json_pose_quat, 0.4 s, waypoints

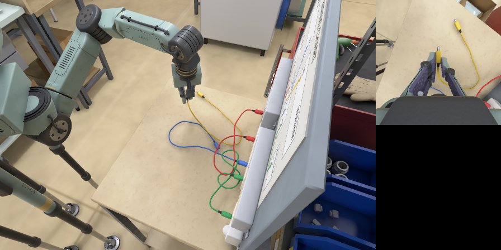R 690 7 117, 2 21 -98, 99 -13 0, 11. Base. Camera 569 -545 716, 12 58 -81, 96 -26 -4
{"arm": {"position": [0.690, 0.007, 0.117], "rotation": [0.070, -0.747, -0.657, -0.076], "gripper": 0.011}, "base": [0.000, 0.000, 0.000]}

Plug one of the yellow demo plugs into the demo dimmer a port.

{"arm": {"position": [0.683, -0.054, 0.167], "rotation": [0.039, -0.934, -0.343, -0.095], "gripper": 0.000}}
